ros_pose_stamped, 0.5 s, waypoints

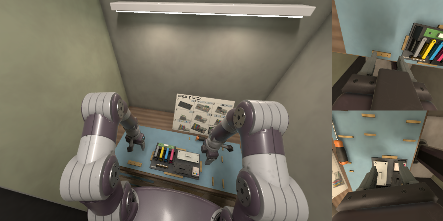R 378 -156 139, 0 2 -100, -98 -20 -1, 60. L 366 256 143, -1 0 -100, -4 -100 0, 60. Base. Camera 23 16 836, 70 13 -70, 18 -98 0
right_pose: {position: {x: 0.3776, y: -0.1558, z: 0.1388}, orientation: {x: -0.774, y: 0.633, z: 0.004, w: 0.007}}
right_gripper: {position: 0.0597}
left_pose: {position: {x: 0.3659, y: 0.2559, z: 0.1430}, orientation: {x: 1.000, y: -0.020, z: -0.003, w: 0.001}}
left_gripper: {position: 0.0597}
base: {forward: 0.0000, left: 0.0000, turn_left: 0.000}

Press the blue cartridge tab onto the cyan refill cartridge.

right_pose: {position: {x: 0.3659, y: -0.2449, z: 0.1406}, orientation: {x: -0.591, y: 0.807, z: 0.002, w: 0.001}}
left_pose: {position: {x: 0.3659, y: 0.2554, z: 0.1431}, orientation: {x: 1.000, y: -0.020, z: -0.002, w: 0.001}}
base: {forward: 0.0001, left: 0.0000, turn_left: 0.000}
